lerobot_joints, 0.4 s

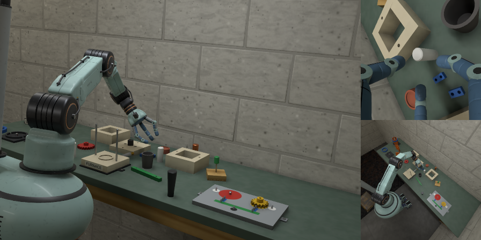R joints -22 58 61 -48 73 -56, 620 75 112, 13 -68 -72, -13 71 -69, 51, tips 0 -34 146, 30 17 147, -29 16 147. Torso joints 289. Base. Camera -798 -892 606, 84 49 -23, 51 -86 7
{"j1.pos": -22.0, "j2.pos": 57.9, "j3.pos": 61.4, "j4.pos": -48.1, "j5.pos": 72.9, "j6.pos": -55.8, "grip.pos": 36, "thumb_x.pos": 0.0, "thumb_y.pos": -33.5, "thumb_z.pos": 146.5, "index_x.pos": 29.5, "index_y.pos": 16.5, "index_z.pos": 146.7, "middle_x.pos": -29.1, "middle_y.pos": 16.4, "middle_z.pos": 146.5, "t1.pos": 289.4, "forward.pos": 0.0, "left.pos": 0.0, "turn_left.pos": 0.0}

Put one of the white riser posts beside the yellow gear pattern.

{"j1.pos": -19.4, "j2.pos": 60.3, "j3.pos": 61.7, "j4.pos": -49.6, "j5.pos": 69.4, "j6.pos": -55.1, "grip.pos": 36, "thumb_x.pos": 0.0, "thumb_y.pos": -32.9, "thumb_z.pos": 146.4, "index_x.pos": 29.5, "index_y.pos": 16.1, "index_z.pos": 147.0, "middle_x.pos": -29.5, "middle_y.pos": 15.9, "middle_z.pos": 146.5, "t1.pos": 289.3, "forward.pos": 0.0, "left.pos": 0.0, "turn_left.pos": 0.0}
